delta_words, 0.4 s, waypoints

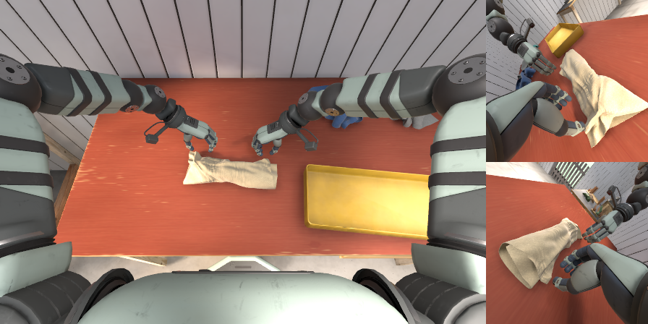R 71 612 356, 0 100 -9, -100 0 0, 20, tips 13 23 104, 17 55 105, 3 56 105, -11 56 102. L -128 610 369, 0 99 -12, -100 1 1, 44, tips 12 -11 105, 18 -67 106, 3 -68 105, -11 -68 102. Base. Head 0 62. Camera 1515, 0 88 47, 100 0 0

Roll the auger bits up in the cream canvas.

R left 4 down 18 tipaway 4 close 6t500503500i500497500m500497500r500497500 L right 25 down 10 near 5 tipaway 5 close 1t500500500i500500500m500500500r500501500 B500500500 E501499
